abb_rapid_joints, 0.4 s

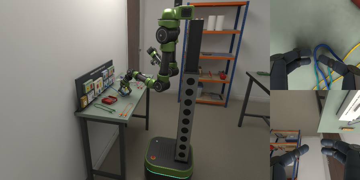R joints 36 -12 137 -60 -115 -65, 253 -520 1052, 13 -59 -80, 98 20 1, 27, tips 0 -22 129, 12 21 131, -12 21 130. L joints -31 -3 103 -25 -69 -138, 461 37 870, 0 -1 -100, 99 13 0, 15, tips 0 16 128, 12 -16 130, -12 -16 130. Torso joints 703. Base. Camera -30 1507 1544, 24 -90 -37, -97 -26 0
T_ROB_R: MoveAbsJ [35.7,-12.4,136.7,-59.5,-114.8,-65.0], vmax, fine, tool0;
T_ROB_R: g_MoveTo 26.6;
T_ROB_R: Set_thumb [0.0,-22.4,129.4];
T_ROB_R: Set_index [11.5,21.4,130.5];
T_ROB_R: Set_middle [-11.5,21.1,130.5];
T_ROB_L: MoveAbsJ [-31.4,-2.7,103.2,-25.1,-69.2,-138.2], vmax, fine, tool0;
T_ROB_L: g_MoveTo 15.2;
T_ROB_L: Set_thumb [0.0,16.4,128.3];
T_ROB_L: Set_index [11.5,-15.9,130.0];
T_ROB_L: Set_middle [-11.5,-15.9,129.7];
Set_torso [702.5];
Set_base [0.0,0.0,0.0];

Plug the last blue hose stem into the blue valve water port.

T_ROB_R: MoveAbsJ [35.7,-12.3,136.6,-59.6,-114.9,-65.0], vmax, fine, tool0;
T_ROB_R: g_MoveTo 26.5;
T_ROB_R: Set_thumb [0.0,-23.2,129.5];
T_ROB_R: Set_index [11.5,21.7,130.3];
T_ROB_R: Set_middle [-11.5,21.8,130.2];
T_ROB_L: MoveAbsJ [-31.0,-3.0,101.4,-24.5,-66.0,-139.1], vmax, fine, tool0;
T_ROB_L: g_MoveTo 16.1;
T_ROB_L: Set_thumb [0.0,17.3,129.3];
T_ROB_L: Set_index [11.5,-15.9,131.1];
T_ROB_L: Set_middle [-11.5,-15.9,130.7];
Set_base [0.0,-0.1,0.0];
